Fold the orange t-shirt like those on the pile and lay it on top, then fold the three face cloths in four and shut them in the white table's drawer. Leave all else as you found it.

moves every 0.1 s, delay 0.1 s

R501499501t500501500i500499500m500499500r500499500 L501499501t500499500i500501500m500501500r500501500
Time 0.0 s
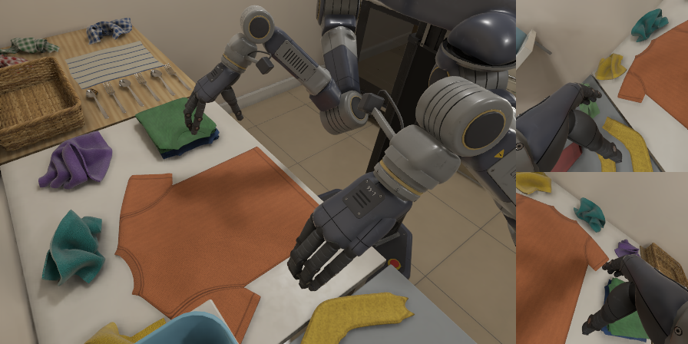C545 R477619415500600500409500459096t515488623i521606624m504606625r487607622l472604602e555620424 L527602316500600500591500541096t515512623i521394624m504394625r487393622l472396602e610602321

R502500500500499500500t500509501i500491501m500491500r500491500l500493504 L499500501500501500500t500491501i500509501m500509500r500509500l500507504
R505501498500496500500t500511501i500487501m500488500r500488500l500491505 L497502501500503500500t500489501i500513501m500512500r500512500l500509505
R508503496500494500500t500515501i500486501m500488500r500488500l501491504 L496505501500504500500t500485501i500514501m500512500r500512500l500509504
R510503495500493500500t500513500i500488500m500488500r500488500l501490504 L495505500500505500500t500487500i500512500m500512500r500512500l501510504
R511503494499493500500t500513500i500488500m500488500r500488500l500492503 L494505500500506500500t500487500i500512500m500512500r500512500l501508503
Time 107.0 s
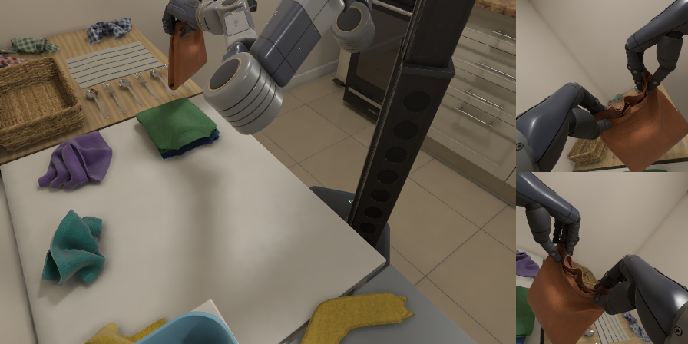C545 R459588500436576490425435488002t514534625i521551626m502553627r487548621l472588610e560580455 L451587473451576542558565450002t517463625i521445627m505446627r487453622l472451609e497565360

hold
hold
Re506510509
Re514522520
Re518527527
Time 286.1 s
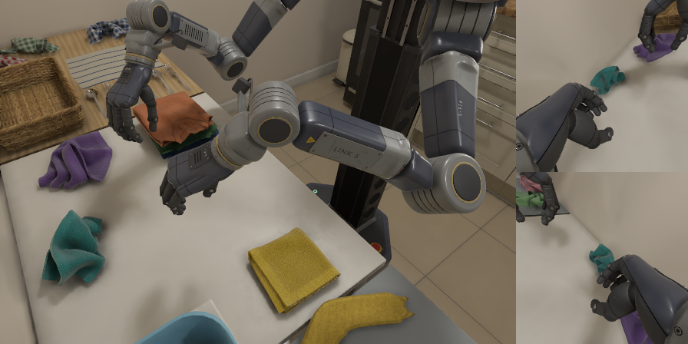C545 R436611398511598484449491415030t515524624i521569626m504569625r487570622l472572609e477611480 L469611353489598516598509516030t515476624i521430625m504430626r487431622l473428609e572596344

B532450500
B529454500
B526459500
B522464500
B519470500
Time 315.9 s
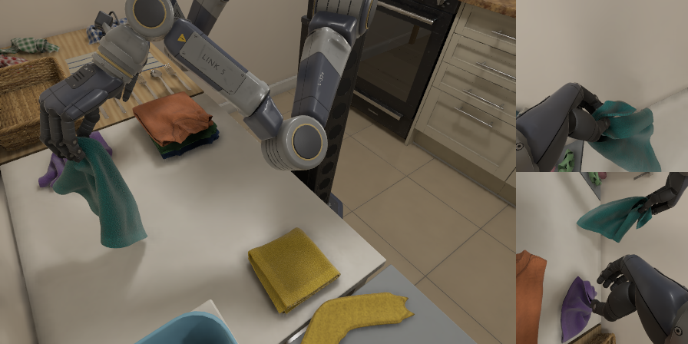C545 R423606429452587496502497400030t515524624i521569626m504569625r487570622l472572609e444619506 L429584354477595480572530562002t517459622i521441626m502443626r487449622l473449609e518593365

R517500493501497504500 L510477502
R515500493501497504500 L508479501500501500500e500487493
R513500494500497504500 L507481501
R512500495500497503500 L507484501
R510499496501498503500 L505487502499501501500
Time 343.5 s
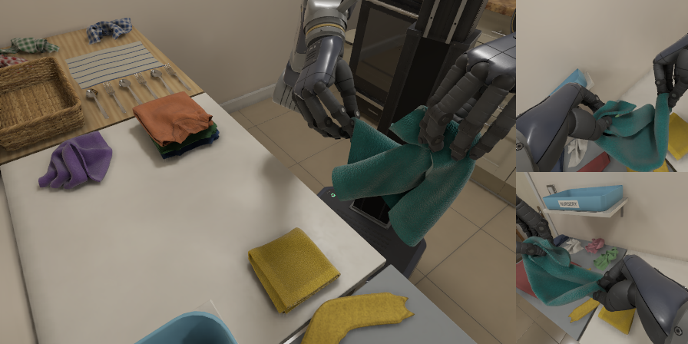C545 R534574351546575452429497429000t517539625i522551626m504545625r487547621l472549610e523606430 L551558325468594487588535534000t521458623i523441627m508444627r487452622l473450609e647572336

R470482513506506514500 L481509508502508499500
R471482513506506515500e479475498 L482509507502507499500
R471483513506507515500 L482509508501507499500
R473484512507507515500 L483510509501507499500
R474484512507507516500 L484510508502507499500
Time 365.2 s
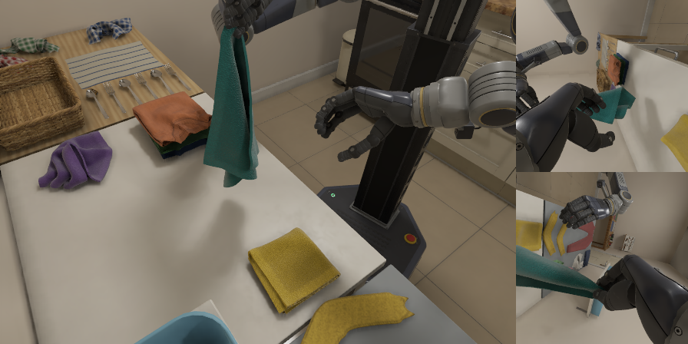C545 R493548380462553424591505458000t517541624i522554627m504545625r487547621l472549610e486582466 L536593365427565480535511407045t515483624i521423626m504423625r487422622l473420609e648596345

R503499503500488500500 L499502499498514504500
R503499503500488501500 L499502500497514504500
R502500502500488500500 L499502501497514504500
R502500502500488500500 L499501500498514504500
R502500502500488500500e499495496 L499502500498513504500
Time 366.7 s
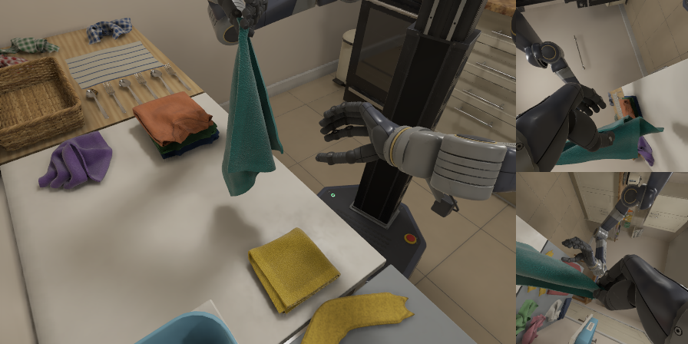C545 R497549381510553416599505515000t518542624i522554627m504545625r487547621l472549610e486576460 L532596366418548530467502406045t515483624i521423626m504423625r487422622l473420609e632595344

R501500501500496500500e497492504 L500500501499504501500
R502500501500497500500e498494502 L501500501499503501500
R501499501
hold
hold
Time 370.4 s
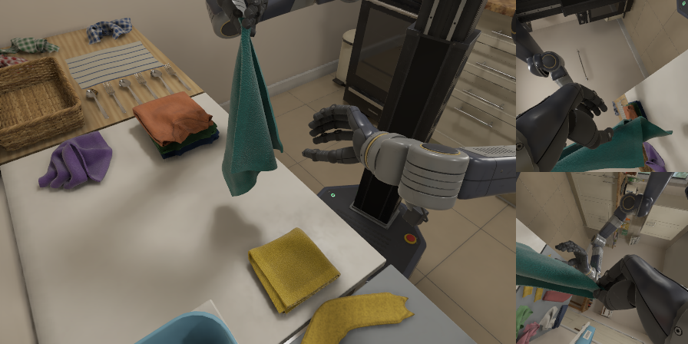C545 R497549382516553417597505522000t518542624i522554627m504545625r487547621l472549610e485573462 L527598369420545540455500411031t515476624i521431626m504430625r487430622l473428609e624593344

L490505509500503501500t500501500i500498500
L489505510501503501500m500499501
L489505510t500504501e488497502
L490505511
L491505511
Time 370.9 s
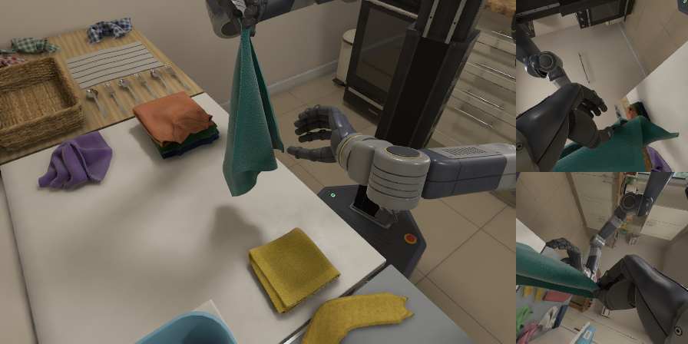C545 R497549382516553417597505522000t518542624i522554627m504545625r487547621l472549610e485573462 L520601374422544544451501413030t515475624i521431625m504431625r487430622l473428609e617593345

L492505510
L493503510
L495503510
L496503509
L496502508
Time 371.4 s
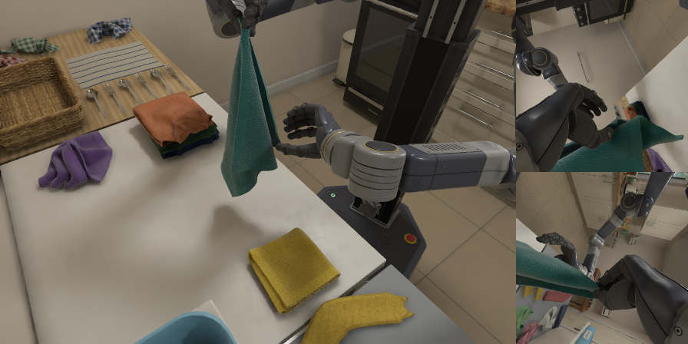C545 R497549382516553417597505522000t518542624i522554627m504545625r487547621l472549610e485573462 L516604380422544544451501413030t515475624i521431625m504430625r487430622l473428609e614594347

L497501507
L499501505
L500501503
hold
hold
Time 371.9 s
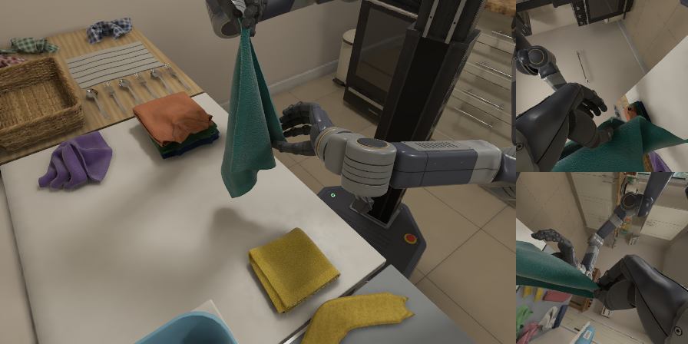C545 R497549382516553417597505522000t518542624i522554627m504545625r487547621l472549610e485573462 L514605382422544544451500413030t515475624i521431625m504430625r487430622l473428609e612595348

hold
hold
hold
L502499500
hold
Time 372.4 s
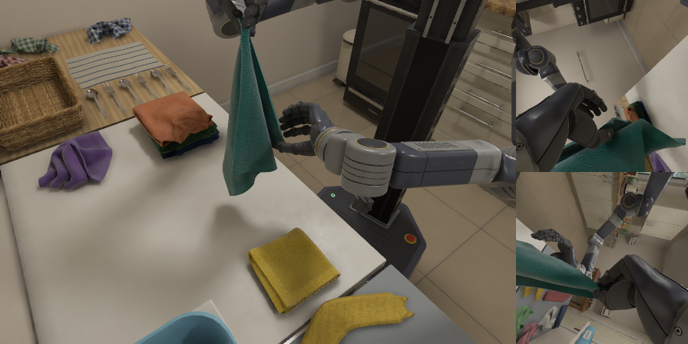C545 R497549382516553417597505522000t518542624i522554627m504545625r487547621l472549610e485573462 L514605382422544544451501413030t515475624i521431625m504430625r487430622l473428609e612595348

hold
hold
hold
hold
hold
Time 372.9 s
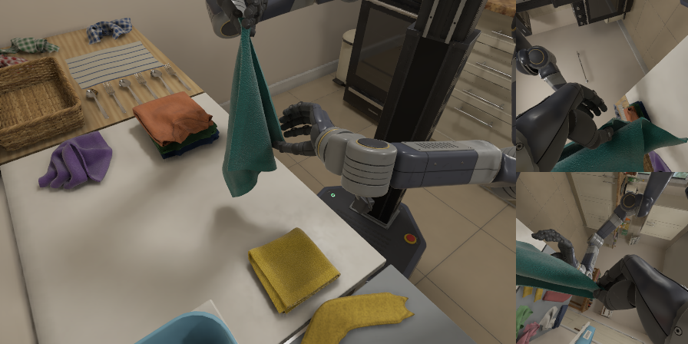C545 R497549382516553417597505522000t518542624i522554627m504545625r487547621l472549610e485573462 L514605382422544544451501413030t515475624i521431625m504430625r487430622l473428609e613595348

hold
hold
hold
hold
hold
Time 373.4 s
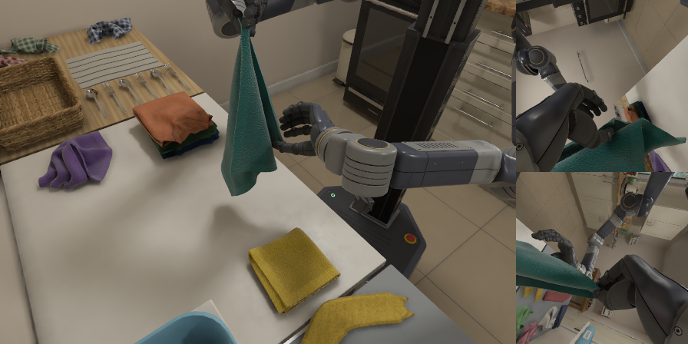C545 R497549382516553417597505522000t518542624i522554627m504545625r487547621l472549610e485573462 L514605382422544544451501413030t515475624i521431625m504430625r487430622l473428609e613595348

hold
hold
hold
hold
hold
hold
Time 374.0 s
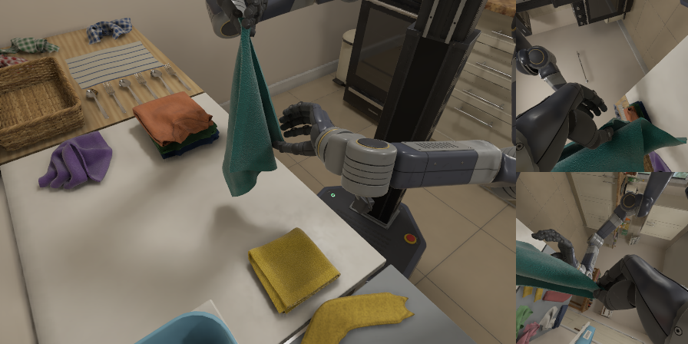C545 R497549382516553417597505522000t518542624i522554627m504545625r487547621l472549610e485573462 L514605382422544544451501413030t515475624i521431625m504430625r487430622l473428609e613595348

hold
hold
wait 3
L501499500t500498500i500503500m500504500r500504500l500503500
L500499499t500496500i500504500m500505500r500505500l500505500
L500500499i500504500m500506500r500505500
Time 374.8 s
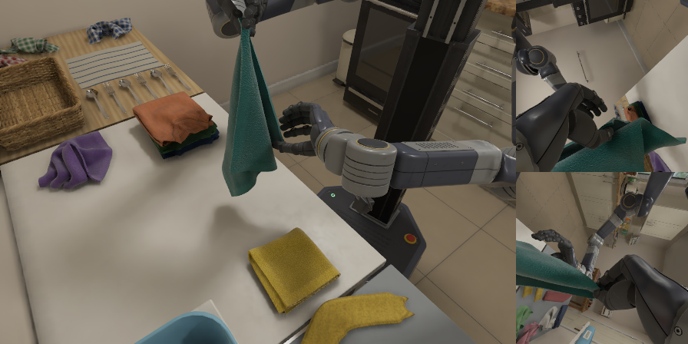C545 R497549382516553417597505522000t518542624i522554627m504545625r487547621l472549610e485573462 L514605382422544544451501413028t515475624i521432625m504432626r487432622l473429609e613595348

L500500499t500496500i500504500m500506500r500505500l500505500
L500500499t500497500i500504500m500506500r500505500l500505500
L500499499t500497500i500504500m500506499r500505500l500505500
L500499499t500497500i500505500m500506499r500505500l500505500
L500499499t500497500i500505500m500505500r500505500l500505500
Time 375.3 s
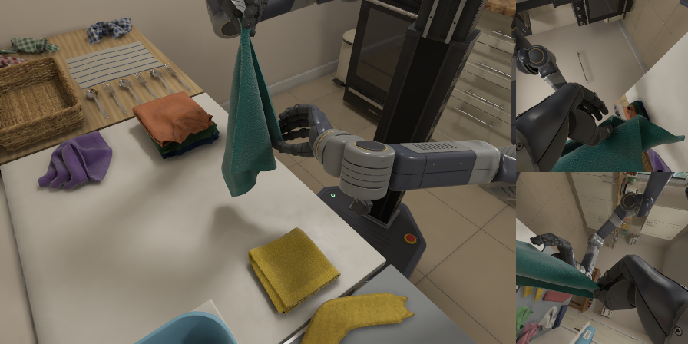C545 R497549382516553417597505522000t518542624i522554627m504545625r487547621l472549610e485573462 L514605381422544544451501413015t515469624i521438625m504441625r487440622l473437609e612594348

L500500499t500496500i500505500m500504500r500505500l500506500
L500500498t500496500i500505500m500504500r500506500l500506500
Lt500496500i500505500m500505500r500506500l500506500
Lt500496500i500505500m500505500r500506500l500506500
Lt499496500i500505500m500505500r500506500l500506500
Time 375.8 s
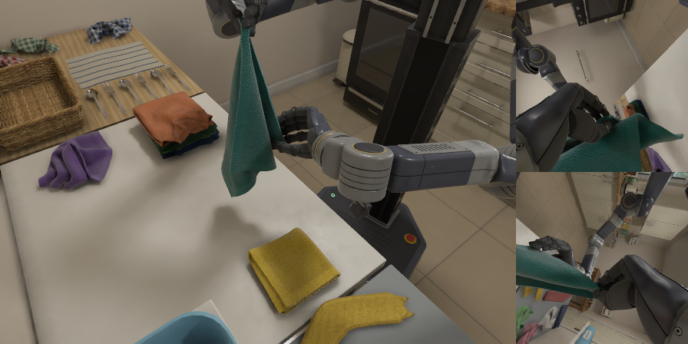C545 R497549382516553417597505522000t518542624i522554627m504545625r487547621l472549610e485573462 L513605380422544544451501413003t515464624i521445626m504448625r487448622l473446610e611594348

Lt500495500i500506499m500505500
Lt500494500i500507499
Lt500496499i500504499m500502499
Lt502478492i498513495m501507496
Lt505461481i497522490m501512493
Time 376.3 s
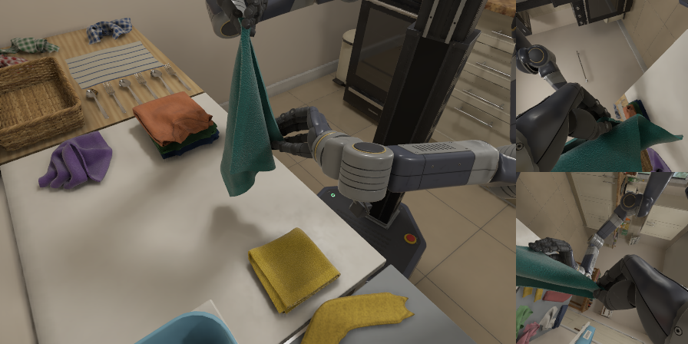C545 R497549382516553417597505522000t518542624i522554627m504545625r487547621l472549610e485573462 L513605380422544544451501413001t515465626i522448626m504451627r487453622l473451610e611594348

Lt507451471i496528485m502515491
hold
hold
hold
hold
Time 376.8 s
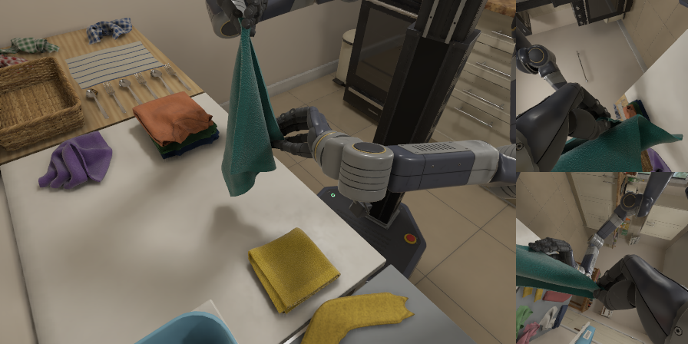C545 R497549382516553417597505522000t518542624i522554627m504545625r487547621l472549610e485573462 L513605380422544544451501413000t514462625i522448626m503452626r487453622l473451610e611594348

hold
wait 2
R501500499501502500500 L503499502500499499500e502498497
R500500497502503499500 L506498503501498498500
R500500496502504498500 L508497503501496497500
R500501495503505498500 L509498503501496496500
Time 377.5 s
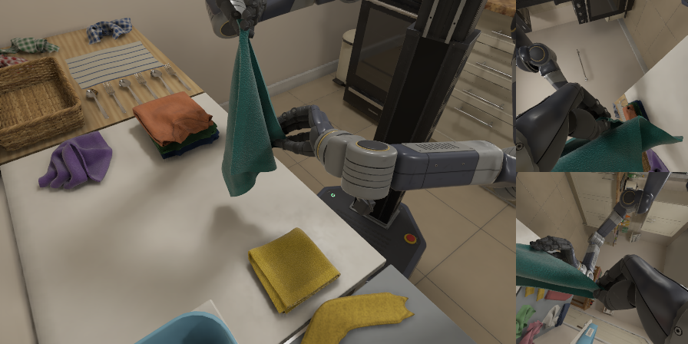C545 R497549381514554417598503519000t518542624i522554627m504545625r487547621l472549610e485573462 L514605381422545543453502412000t514462625i522448626m503452626r487453622l473451610e612594347

R499502495503506498500 L509498503502495496500
R498501494503506498500 L509497504502495496500
R498502493503507498500 L511497504502494495500
R499502493504507497500 L511496504502494495500
R499503493504508497500 L512495504502494495500
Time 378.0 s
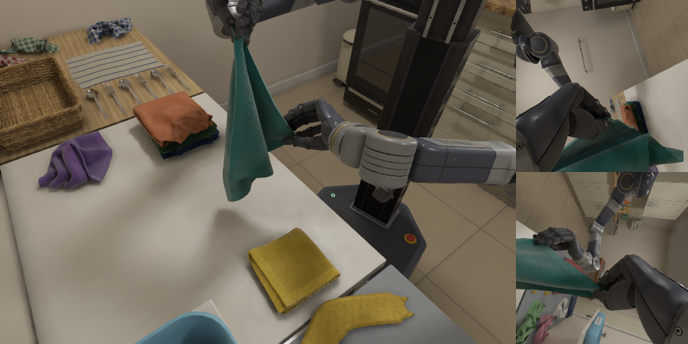C545 R495551377507559419600498507000t518542624i522554627m504545625r487547621l472549610e485573461 L519604382422551536463509408000t514462625i522448626m503452626r487453622l473451610e619597347

R498503492504509497500 L512495505502493494500
R498504491505509497500 L512494505503492493500
R499505491505509496500 L513493505503493493500e514498497
R499506491505510496500 L513493505503492493500
R498506490505510496500 L512493505503492493500
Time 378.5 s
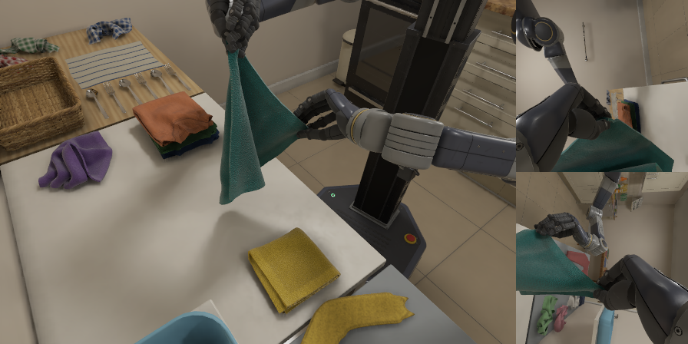C545 R493553372498566425599491489000t518542624i522554627m504545625r487547621l472549610e485573461 L525601384424559528478517404000t514461625i522448626m503452626r487453622l473451610e626598346

R499507490505510497500 L512492505503492493500
R499507490505510497500e499497501 L513491505503491492500
R499508490505511496500e499497500 L512490505503491492500
R499508491505511496500 L512489505503491493500
R500510491505510496500 L511489505503491493500
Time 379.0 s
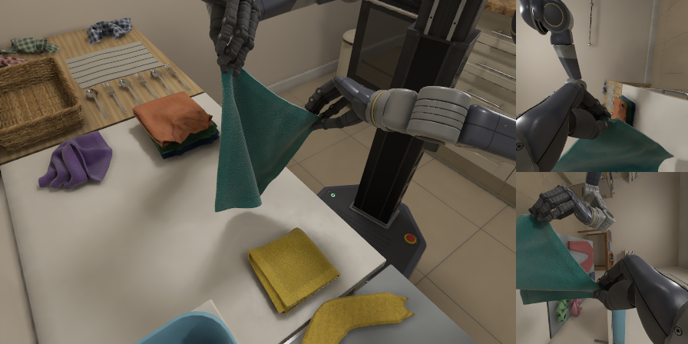C545 R491558367489573432595487471000t517542624i522554627m504545625r487547621l472549610e485572461 L531598386429567520495524403000t514461625i522449626m503452626r487453622l473451610e633596345

R501510491505511496500 L511489504503491492500
R501510491506511496500 L510489503503491492500e507487493
R501510491506510496500 L509488504503492492500e506485492
R501510491505510496500 L509488504503492492500e505486493
R502510492505510496500 L508488504503491493500e506485493
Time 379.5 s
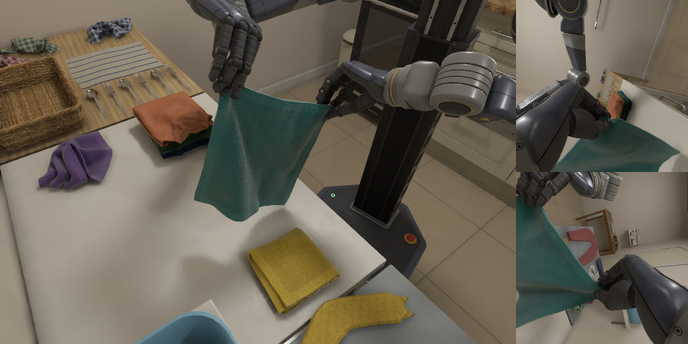C545 R491565361483582445585484449000t517542624i522554627m504545625r487547621l472549610e485573459 L537591388438578512517529406000t514461625i522449626m503452626r487453622l473451610e638590341

R503510493505510496500 L507488503503492493500e504485493
R503510494504510497500 L507488502502492493500
R503510494504509497500 L506489502502492494500
R503509494504509497500 L505489502503493494500
R503509495504508497500 L504489501503494494500
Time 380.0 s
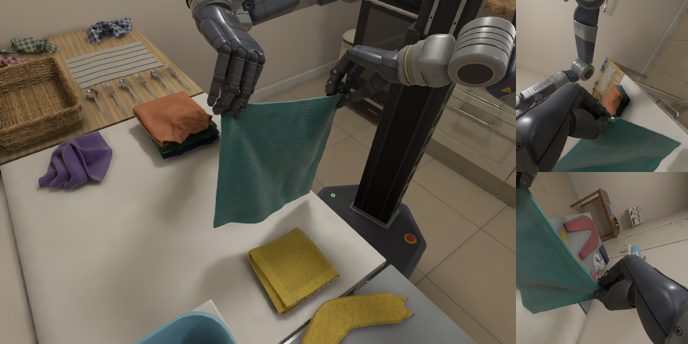C545 R491571358480587456573483433000t517542624i522554627m504545625r487547621l472549610e486573458 L541586389447585507536530412000t514461625i522449626m503452626r487453622l473451610e640582338

R503509496504507497500 L504490501502494495500
R504508496504507497500 L504491502502494495500
R504507496503507498500 L503491501502494495500
R503506497503506498500 L503492501501495496500
R503506498503505498500 L503493501501496496500
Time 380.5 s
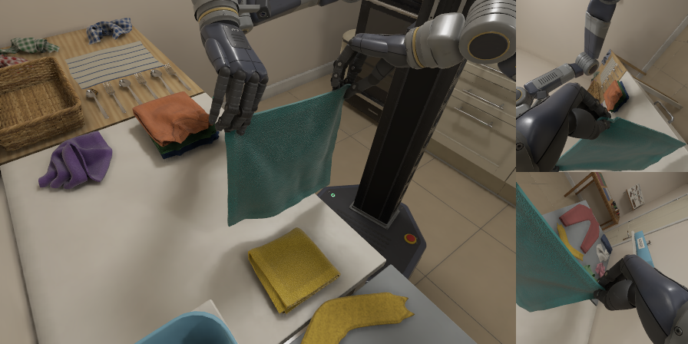C545 R493576355479591465562485423000t517542624i522554627m504545625r487547621l472549610e486573456 L543581389455589505549529418000t514461625i522449626m503452626r487453622l473451610e640574336

R502505498502505498500 L502494501501496497500
R503504499502504499500 L501495501501497497500
R502502500
R501500500 L501498500500499500500
hold
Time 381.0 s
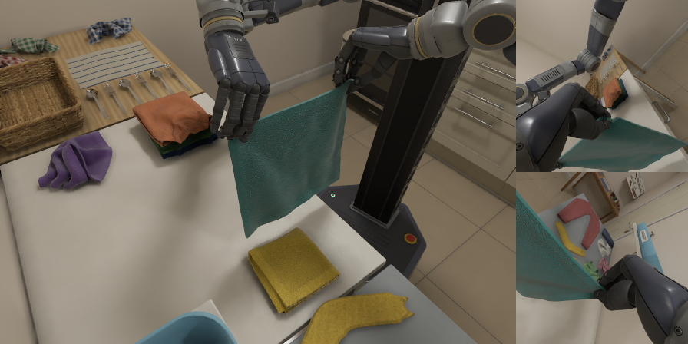C545 R493579354479593470556487419000t517542624i522554627m504545625r487547621l472549610e486573455 L544579389460591504554528421000t514461625i522449626m503452626r487453622l473451610e640570335

hold
hold
hold
hold
hold
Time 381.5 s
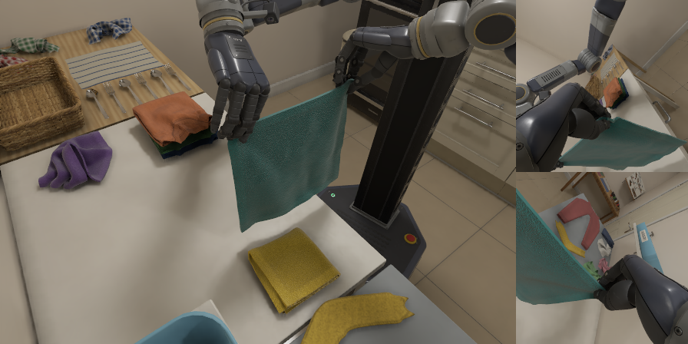C545 R494579354479593470557486419000t517542624i522554627m504545625r487547621l472549610e486573455 L544578388459591504554528421000t514461625i522449626m503452626r487453622l473451610e640570335

hold
hold
hold
hold
hold
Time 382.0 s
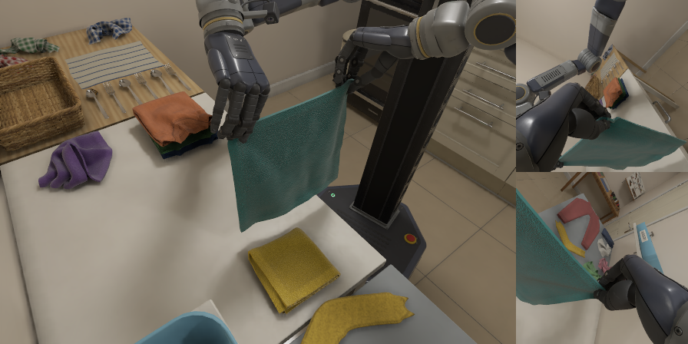C545 R493579354479593470557486419000t517542624i522554627m504545625r487547621l472549610e486573455 L544578388459591504554528421000t514461625i522449626m503452626r487453622l473451610e640570335

hold
hold
hold
hold
hold
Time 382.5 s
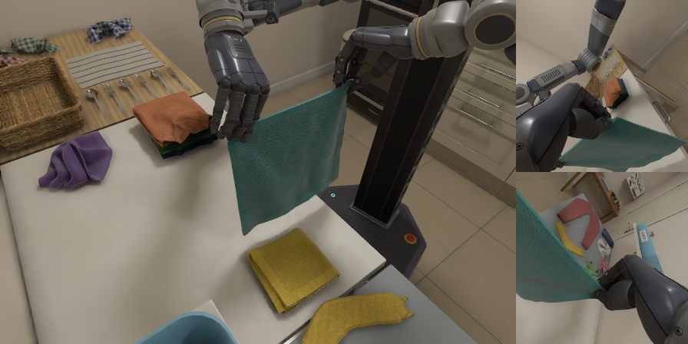C545 R493579354479593470557486419000t517542624i522554627m504545625r487547621l472549610e486573455 L544578388459591504554528421000t514461625i522449626m503452626r487453622l473451610e640570335

hold
hold
hold
hold
hold
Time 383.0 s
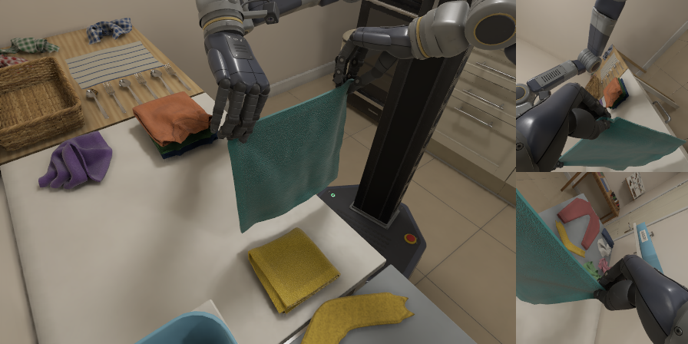C545 R493578354479593470557486419000t517542624i522554627m504545625r487547621l472549610e486573455 L544578388459591504554528421000t514461625i522449626m503452626r487453622l473451610e640570335

hold
hold
hold
R501504499e500500501 L501504500
R500508498 L501509498
R499511497 L500512497
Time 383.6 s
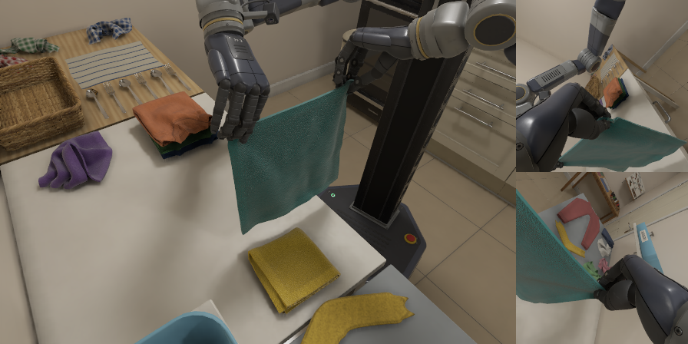C545 R494579354479593470557486419000t517542624i522554627m504545625r487547621l472549610e486573455 L544579388459591504554528421000t514461625i522449626m503452626r487453622l473451610e640570335

R500512497 L500513497e503508502
R499513498 L499514498e502506502
R498514499 L499515499e502507502
R497515503499500499500 L498516501
R495516507 L497516504499500499500
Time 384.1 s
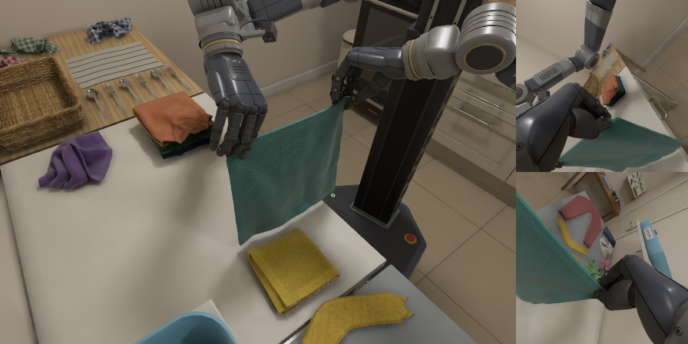C545 R493586352479593470557486419000t517542624i522554627m504545625r487547621l472549610e487577455 L543587387459591504554528421000t514461625i522449626m503452626r487453622l473451610e642575336

R493516511498501499500 L494516509498500499500
R492516515 L492517514498500499500
R491517517499500499500 L491517517498500499500
R491517516499500499500 L491517517
R490517515498500498500e503513517 L490518516498500499500e484500500
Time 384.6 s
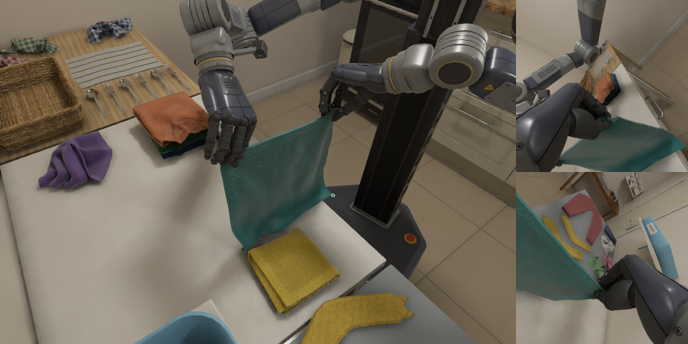C545 R489596358481593468556483419000t517542624i522554627m504545625r487547621l472549610e488586463 L539597392461592502555525420000t514461625i522449626m503452626r487453622l473451610e638578336

R490517515 L490518516498500498500e482498500
R490517516499500499500 L490518516498500499500e482500501
R491517517499500499500 L490517517498500499500
R490517517499500499500 L490517517498499499500
R490516516499500499500 L490517517498499499500
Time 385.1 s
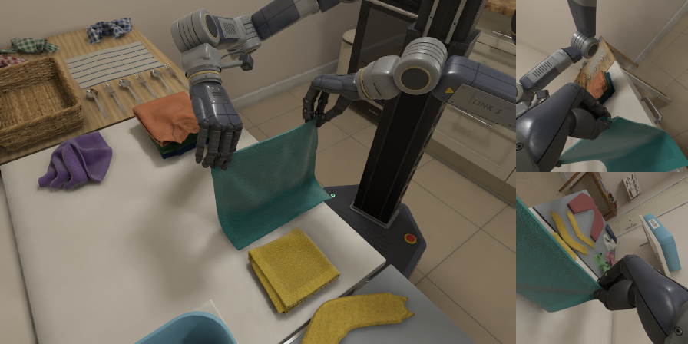C545 R483605365483592465556480419000t517542624i522554627m504545625r487547621l472549610e491594472 L534606399463593499555521419000t514461625i522449626m503452626r487453622l473451610e628578337

R490516516499500499500 L490517516498500499500
R491516515499500499500 L490516516498500499500
R491515515499500499500 L491515515498500499500
R491514514499500500500 L492515514498500499500
R492514513499500500500 L492514514498500499500
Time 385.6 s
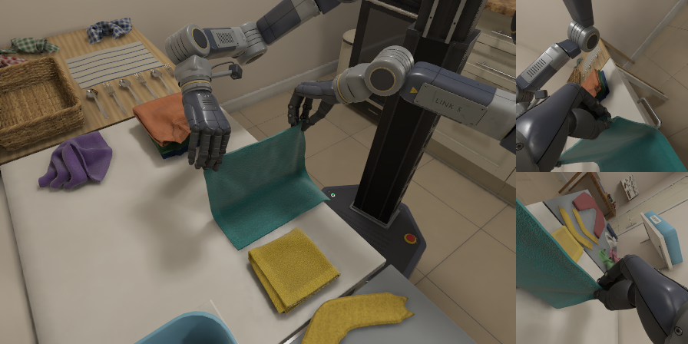C545 R477615375485592463555477420000t517542624i522554627m504545625r487547621l472549610e495601479 L527616409466594495556516419000t514461625i522449626m503452626r487453622l473451610e617580340

R493513512 L492513513498500499500e483501506
R493511511 L493512512
R494511511499500499500 L494511510499500499500
R495510510 L495510510499500499500
R495508509 L495509509
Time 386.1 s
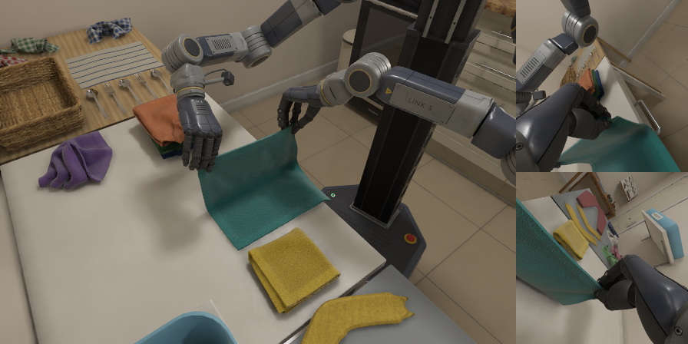C545 R472622381486591461555475420000t517542624i522554627m504545625r487547621l472549610e499605483 L523624415468594492556512418000t514461625i522449626m503452626r487453622l473451610e608582344

R497507507 L496507508499500500500
R498505506e501500504 L498506506
R499503503e500499503 L500503504
R500500501e500499500
Re500499499 L501499500
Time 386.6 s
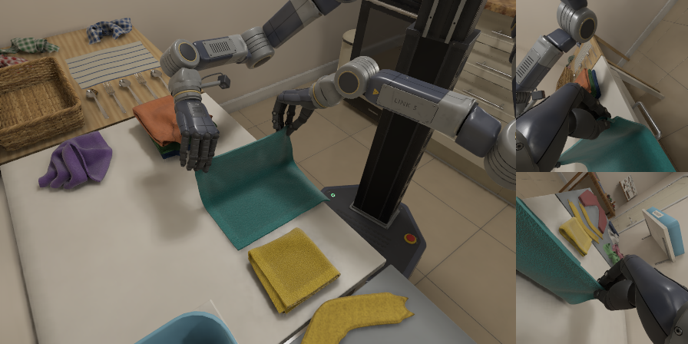C545 R470626385486591461555475420000t517542624i522554627m504545625r487547621l472549610e500606485 L520628419469595491556511418000t514461625i522449626m503452626r487453622l473451610e604584346

hold
hold
R501499500499500500500
hold
hold
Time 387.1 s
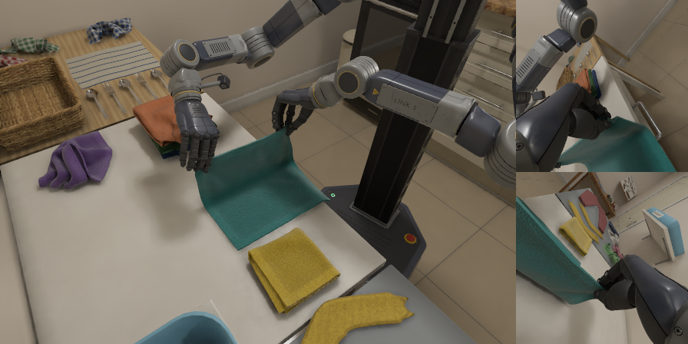C545 R470626385486591461555474421000t517542624i522554627m504545625r487547621l472549610e500606485 L520628419469594491556511418000t514461625i522449626m503452626r487453622l473451610e604583346

hold
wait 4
R504499497501500501500 L504499497
R506499494502500502500 L506499494501500501500
R508499491503500502500 L508500492502500502500
R509499490504501502500 L509500491502500502500
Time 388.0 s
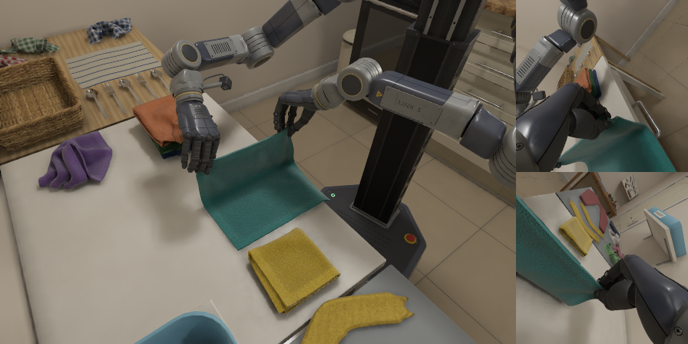C545 R471626383484591462556476420000t517542624i522554627m504545625r487547621l472549610e500606485 L521628417468594492556512418000t514461625i522449626m503452626r487453622l473451610e606584345

R510499488504500503500 L510500490503500502500
R511500488505500504500 L510500488503500502500
R512501487505500504500 L511501487503500502500
R512501486505500504500 L512501487504500502500e523502494
R512502484506500504500e491489486 L512502486504500503500e525503495
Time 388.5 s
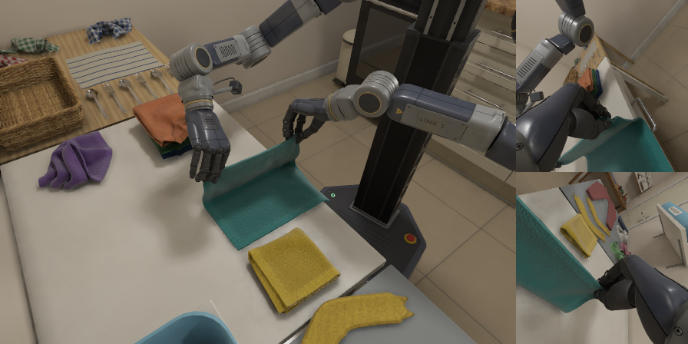C545 R476627376479593471557487419000t517542624i522554627m504545625r487547621l472549610e497603480 L526628411464593498556519419000t514461625i522449626m503452626r487453622l473451610e617587342

R513504484507500505500 L512504485504500503500e527505497
R512506484507500506500 L512507484505500503500e529508500
R512509484507500505500 L512510484505500503500e529511502
R513512484507500505500 L512511485505500503500e528514505
R512512484507500506500 L512512485505500503500e528517509
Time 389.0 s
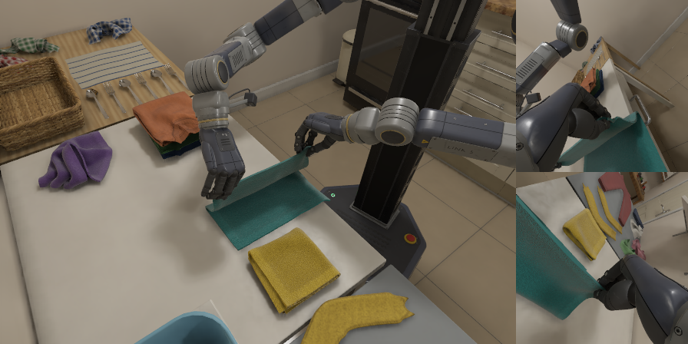C545 R482631368470594483557503418000t517542624i522554627m504545625r487547621l472549610e494598471 L532632403458591506554530421000t514461625i522449626m503452626r487453622l473451610e632590341

R512512485507501506500 L511512486505500503500e527519512
R511513486507501505500 L511513487504500503500e524519514
R510514488507500505500 L510513487504500503500e521519516
R510514488507500505500 L509514489504500503500e519520517
R509514489507500505500 L508514490504500503500e515519517
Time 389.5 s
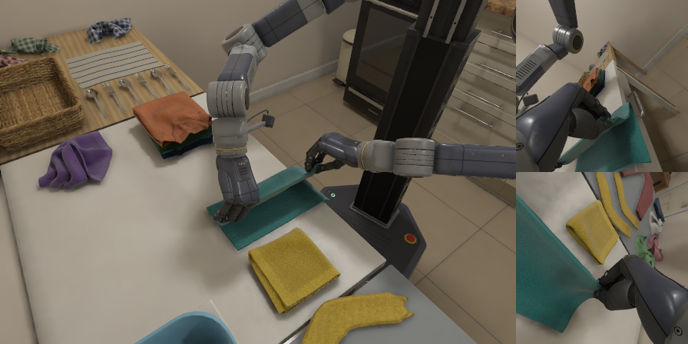C545 R487639360461592497555521419000t517542624i522554627m504545625r487547621l472549610e494594459 L537639395453587514552540425000t514461625i522449626m503452626r487453622l473451610e647600348

R508513491506500505500 L507513491504500503500e512516517
R507513492505500504500 L506512492503500503500e509513515
R506512493504499503500 L506512494502500502500
R505511495503499503500 L505512495502500501500
R504510496503500502500 L504510496502500501500
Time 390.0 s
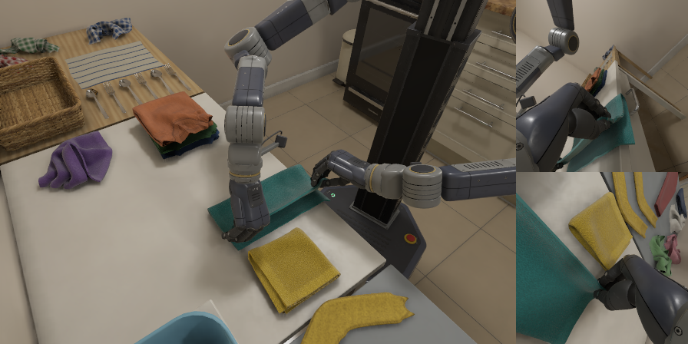C545 R491646355454589506554533422000t517542624i522554627m504545625r487547621l472549610e496592448 L540646391449584520550548428000t514461625i522449626m503452626r487453622l473451610e654609357

R504509497503500502500 L503508497502500501500
R503507497502500502500 L503507497
L502504499
R501501501 L501501501500500500500
hold
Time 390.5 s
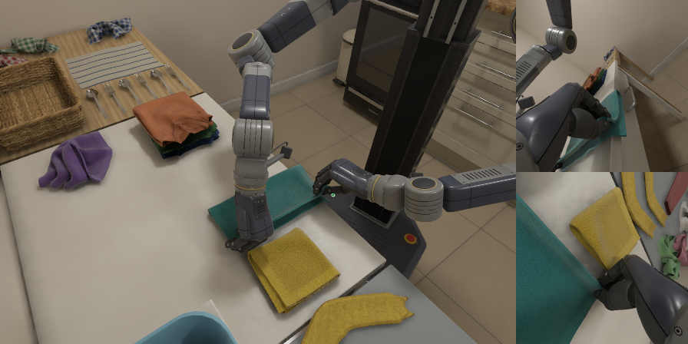C545 R492650353452587509553537424000t517542624i522554627m504545625r487547621l472549610e499592444 L542650389448582522549550429000t514461625i522449626m503452626r487453622l473451610e655612361

hold
R500499501
hold
L500500500
R499499501
hold
L500499501
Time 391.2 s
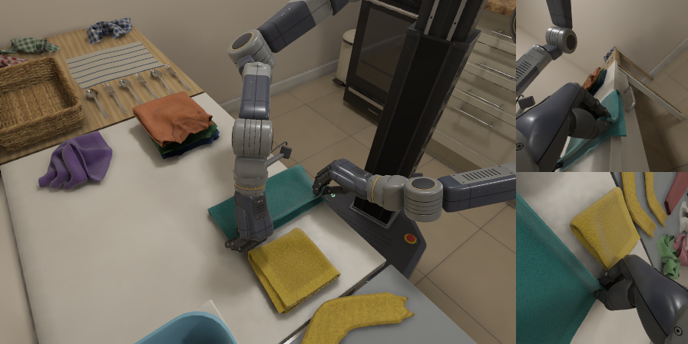C545 R492650353452587509553537424000t517542624i522554627m504545625r487547621l472549610e499592444 L541650389448582522549550429000t514461625i522449626m503452626r487453622l473451610e655612361

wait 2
Rt504537477i496472486m501492494r500502501l500501500 Lt507459476i496525487m502511493r500498500l499499500
R501499501t501518491i498490495m500504498r500509501l499507500 Lt504478490i498509495m501499497r500492500l500494500
Rt499493499i499507498m500516500r500514501l499517500 Lt502503498i499490500m501484501r500483500l498483500
Rt499484501i499513500m500521502r500516501l500519500 Lt501513500i499486500m500486500r499482500l499481500
Rt499480502i498514499m501521502r501510499 Lt501517500i499484499m501484499r501487500l500487500
